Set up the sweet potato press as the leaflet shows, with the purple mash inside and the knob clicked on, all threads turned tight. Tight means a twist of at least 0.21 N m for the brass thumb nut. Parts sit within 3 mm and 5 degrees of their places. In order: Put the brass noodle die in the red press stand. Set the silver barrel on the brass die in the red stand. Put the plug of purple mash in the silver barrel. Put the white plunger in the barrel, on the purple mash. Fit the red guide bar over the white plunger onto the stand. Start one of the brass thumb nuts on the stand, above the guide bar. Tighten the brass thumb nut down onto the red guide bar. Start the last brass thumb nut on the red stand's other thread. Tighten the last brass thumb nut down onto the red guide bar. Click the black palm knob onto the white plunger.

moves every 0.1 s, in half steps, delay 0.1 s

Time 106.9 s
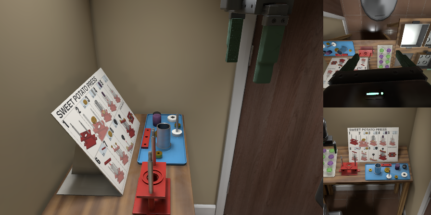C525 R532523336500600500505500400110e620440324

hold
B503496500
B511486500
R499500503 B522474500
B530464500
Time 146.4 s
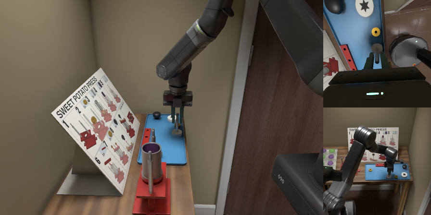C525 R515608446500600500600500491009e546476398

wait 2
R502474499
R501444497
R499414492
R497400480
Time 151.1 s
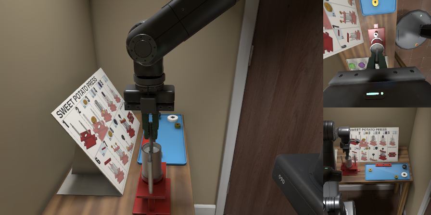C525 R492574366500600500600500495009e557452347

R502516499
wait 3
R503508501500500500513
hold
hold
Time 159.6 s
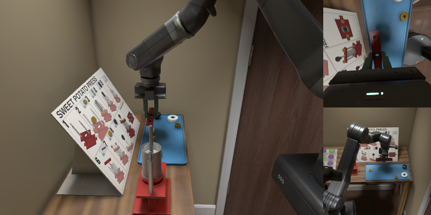C525 R489594437500600500600500495025e539475387

R498408439
R497420423
R496434408
R496446400
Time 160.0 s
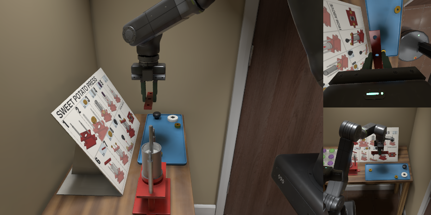C525 R488574426500600500600500495025e547464377

R496460396
R497468391
R496472389
R496474389
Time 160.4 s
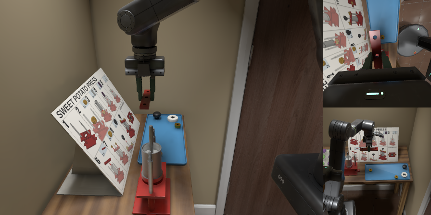C525 R487565404500600500600500495025e553456364

R496476389
R499476391
R498476393
R498480401
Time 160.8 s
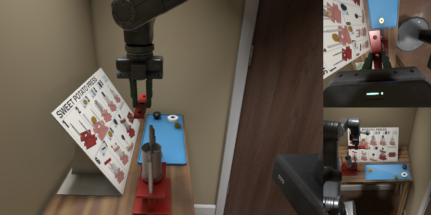C525 R486560381500600500600500495025e559452353

R498496427
R500510456
R500512481
hold
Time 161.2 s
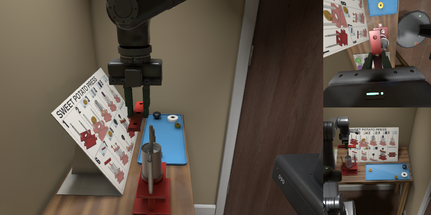C525 R485559365500600500600500495025e561450347

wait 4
R503498501
hold
hold
hold
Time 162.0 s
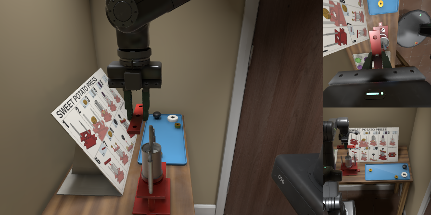C525 R485560364500600500600500495025e560451347

R520500504
R537502509
R539508510
R530516507
R516520503
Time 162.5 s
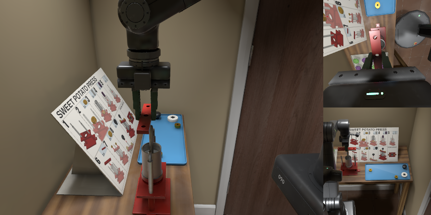C525 R490561366500600500600500495025e564449347

R508518499
R502516499
R502514499
R503522501
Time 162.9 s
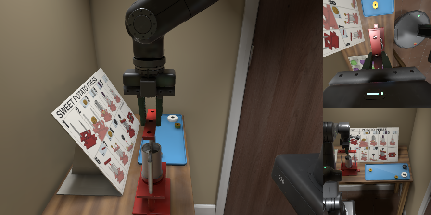C525 R492565366500600500600500495025e563449347

R504532501
R503536501
R502532499
R502524499
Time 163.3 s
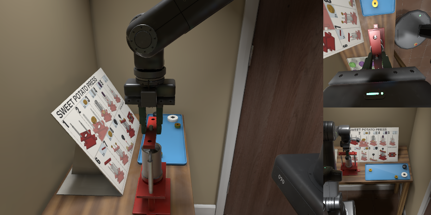C525 R492571366500600500600500495025e559451347

R504520499
R504524499
R502532499
R502528499
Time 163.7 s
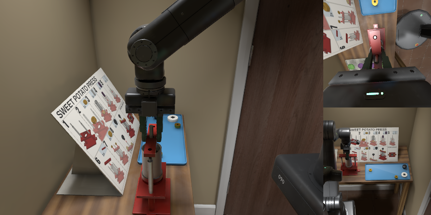C525 R493577366500600500600500495025e556453348

R503518501
R503508501
hold
R502500499
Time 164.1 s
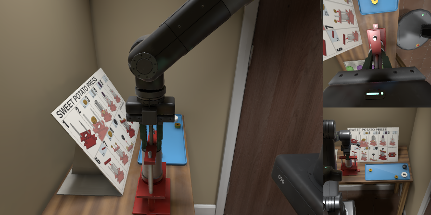C525 R492581366500600500600500495025e552455348

hold
R502500499500500500511
hold
hold
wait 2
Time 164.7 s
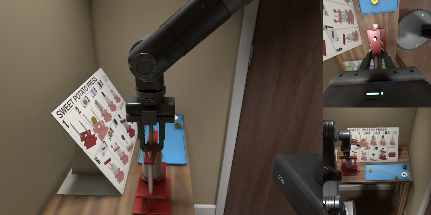C525 R492582366500600500600500495036e552455348

hold
R503476501500498500500
R503452508
R505434528500492500500
R507432552500486500506
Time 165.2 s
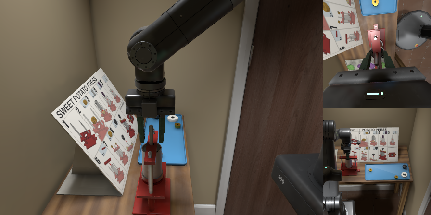C525 R493575368500600500600500497036e555453348

R507454578500480500500
R509484594500474500500
R509512601500472500500
R509528601502474499500
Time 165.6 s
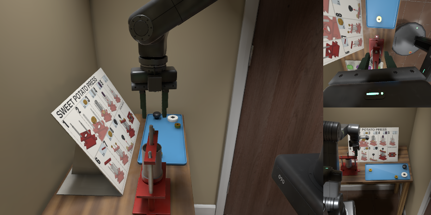C525 R494568385500600499599500513042e560451354

R508546592502476499500
R509560582501478502500
R507576565501482502500
R506586549502486499500
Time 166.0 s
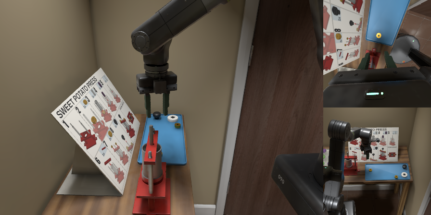C525 R495579404500600499595500530042e553456365

R504594530502490499500
R503600516
R504602505
R502596499
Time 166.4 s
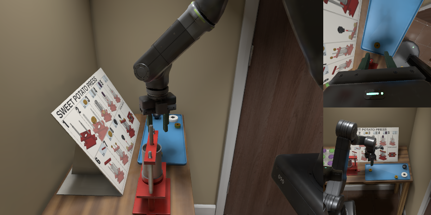C525 R496600410500600500594500535042e541467373

R503576497
R503552497
R501526497
hold
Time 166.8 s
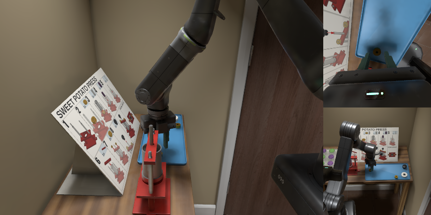C525 R496615410500600500594500535042e532477377

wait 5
R501498497
hold
hold
hold
R503512497
R503524497
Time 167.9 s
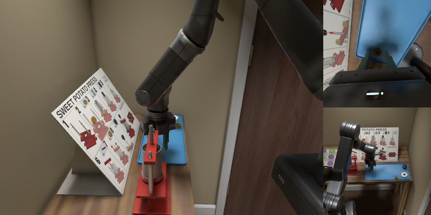C525 R496615410500600500594500535042e532477377

R503530497
R501526497
R501516497
hold
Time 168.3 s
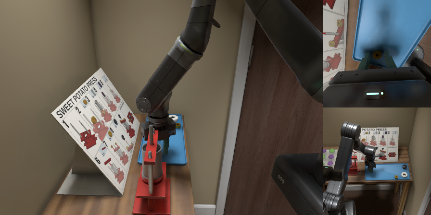C525 R496621409500600500594500535042e529481378

hold
R502498499500500500494
R502498499
hold
hold
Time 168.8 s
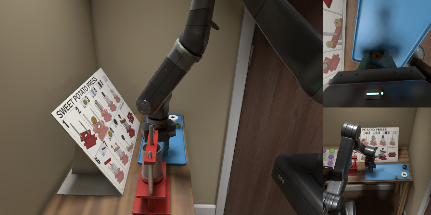C525 R496622409500600500594500535040e528482378

R502498499501500502494
hold
R501498497500500500494
R501498497
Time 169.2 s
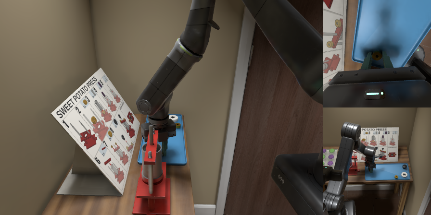C525 R496622409500600500594500535027e528482378

R501498497500500500494
hold
hold
R502498499
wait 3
R501476497
R501450497
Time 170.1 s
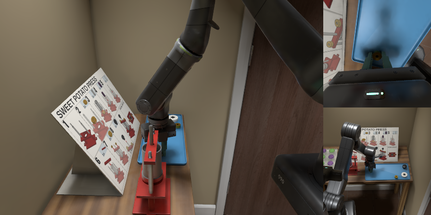C525 R496622409500600500594500535026e528482378

R502422499
R502406499
R502396499
R501396496500498500500
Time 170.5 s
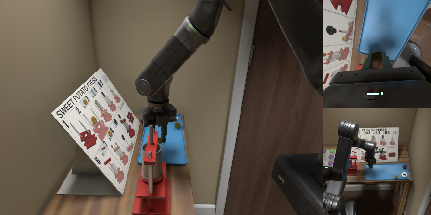C525 R496605409500600500594500535026e536472375

R501396489500492500500
R501400477500484500500
R497412454500466500500
R494428432499450498500
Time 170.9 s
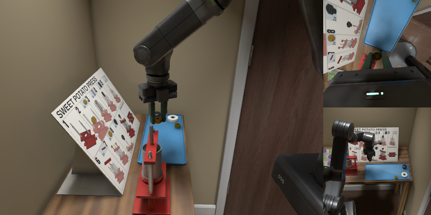C525 R496586407499600500591500541026e548460369

R493442418499438498500
R494450413500434500500
R493456418500438500500
R494464426500444500500
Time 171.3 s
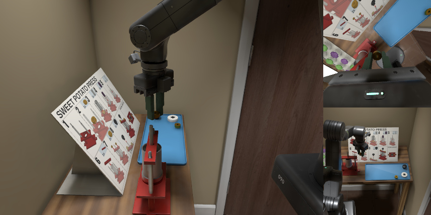C525 R494571389500600500562500579026e556453358

R497484446498460501500
R500502468498476501500
R500508487
R501504496
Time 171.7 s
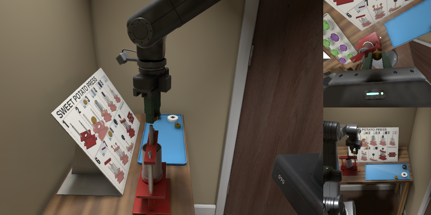C525 R493569379500600500540500592026e559451353

hold
hold
R503512501
R504526501
R504526499
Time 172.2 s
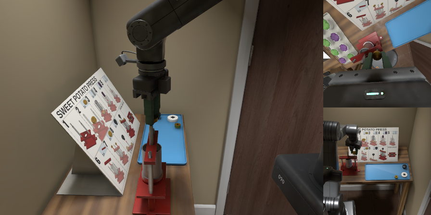C525 R493570379500600500540500592026e558452353

R502518499
R502514499
R502512499
R502512499
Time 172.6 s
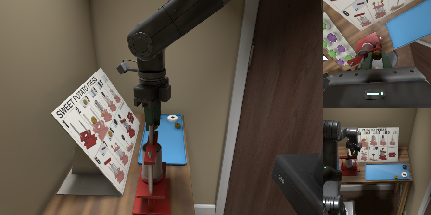C525 R493575379500600500540500592026e555453353

R502510499
R502506499
hold
hold
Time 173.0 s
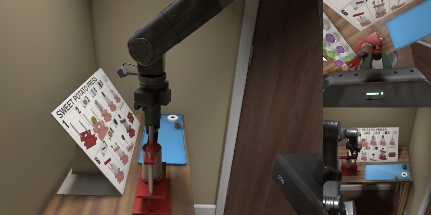C525 R493577379500600500540500592026e554454354

R502502499500526500500
R504502499500558500500
R504502499500588500500
R504502499500610500500
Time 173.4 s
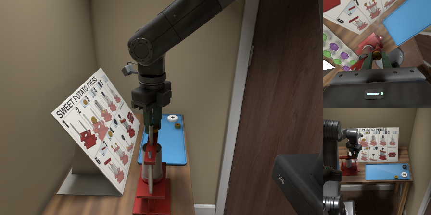C525 R493577379500600500563500578026e554454354

R504502499500620500500
R504502499500622500500
R504502499500624500500
R504502499500624500500
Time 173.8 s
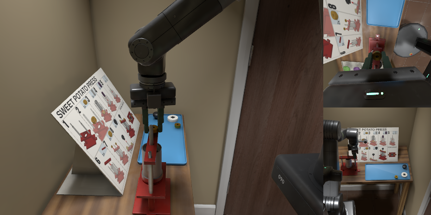C525 R493577379500600500600500503026e554454353

R504502499500624500500
R504502499499622498500
R504502499499622498500
R504502499500624500500
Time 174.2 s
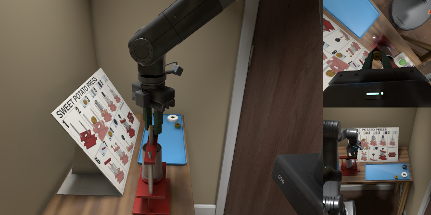C525 R493577379500600500565500424026e554454353

R504502499500624500504
R504502499500622500500
R504502499500622500500
R504502499500624500500
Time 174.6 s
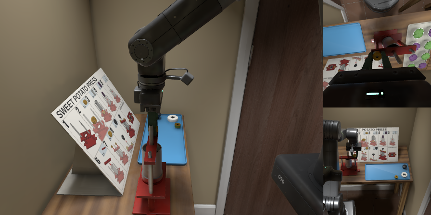C525 R493578379500600500482500402025e554454353

R504502499500624500500
R504502499500622500500
R504502499500622500500
R504502499500622500500
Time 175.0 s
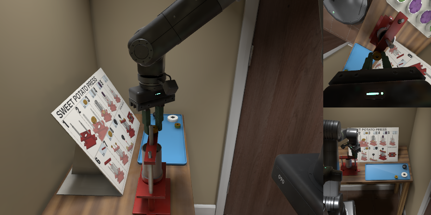C525 R493578379500600500412500452025e554454353

R504502499500624500500
R504502499500624500500
R504502499500624500500
R504502499500622500500
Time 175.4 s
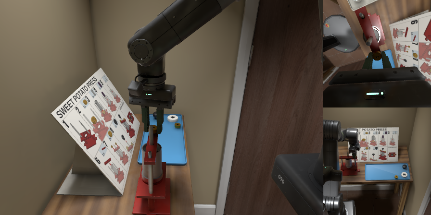C525 R493578379500600500408500539025e554454354

R504502499500622500500
R504502499500620500500
R504502499500602500500
R504502499500576500500
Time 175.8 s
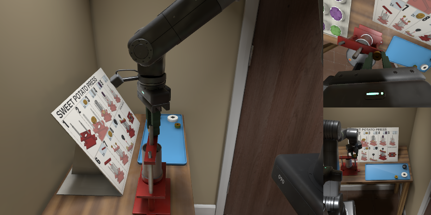C525 R493578379500600500469500595025e554454354

R504502499500544500500
hold
hold
hold
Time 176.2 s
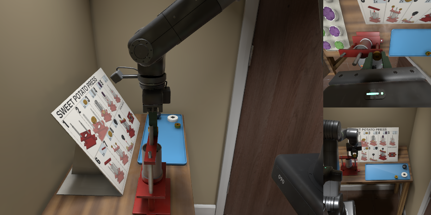C525 R493578379500600500495500600025e554454354

R504502499500500500510
R504502499500500500509
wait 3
R502498499
R502498499500482500500
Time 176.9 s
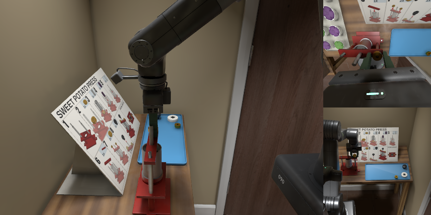C525 R493578379500600500495500600034e554454354

R502498499500450500500
R502498499500420500500
R502498499500396500500
R502498499500384500500
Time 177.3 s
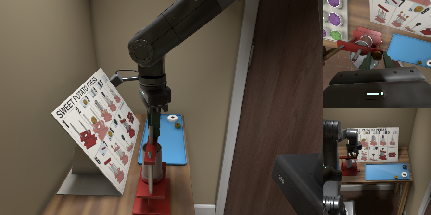C525 R493578379500600500463500593034e554454354

R502498499500378500500
R502498499500378500500
R502498499500378500500
R502498499498378501500
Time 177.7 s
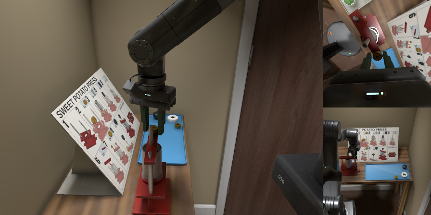C525 R493578379500600500405500532034e554454353

R502498499498378501500
R502498499500380500500
R502498499500380500500
R502498499500378500500
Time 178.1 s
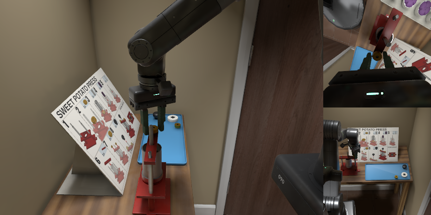C525 R493578379500600500416500446034e554454354

R502498499500378500500
R504498499500378500500
R502498499500380500500
R502498499500380500500
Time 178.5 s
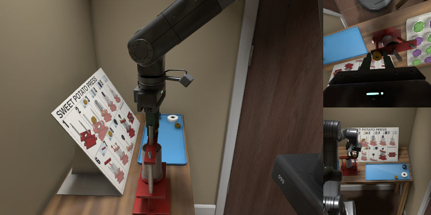C525 R493578379500600500489500401034e554454353

R502498499500378500500
R502498499500378500500
R502498499500378500500
R502498499500378500500
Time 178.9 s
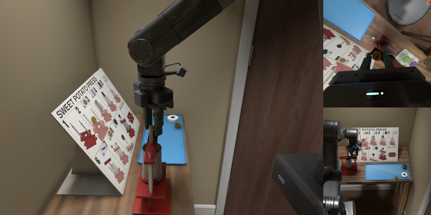C525 R493578379500600500570500429034e554454353

R502498499498378501500
R502498499498380501500
R503498501500380500500
R502498499501388502500
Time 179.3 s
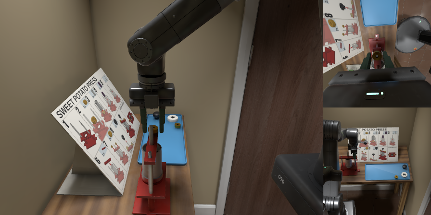C525 R493577379500600500600500509034e554454354

R504498499501402502500
R504498499500430500494
R502498499500468500500
R500500500500492500500
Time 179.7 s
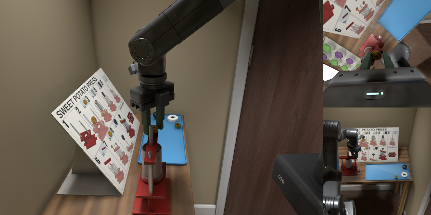C525 R493577379500600500570500571034e554454353

hold
R502498499500500500494
hold
R504498499500500500494
